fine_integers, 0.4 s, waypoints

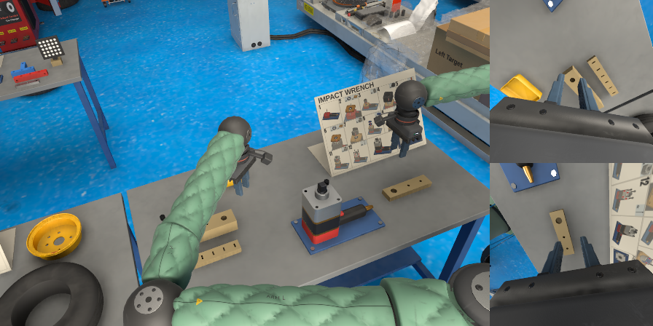R 611 -195 171, 0 0 -100, 98 -19 0, 34. L 740 322 204, 0 0 -100, -47 88 0, 27. Camera 3 675 1035, 66 -33 -67, -52 -85 -9
61134,-19457,17097,-24223,-19989,18,3362,74045,32188,20432,-7537,30495,-64,2664

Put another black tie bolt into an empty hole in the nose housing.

61139,-19434,17093,-24226,-19991,24,3362,79436,43136,18477,-14037,28072,-8,2804
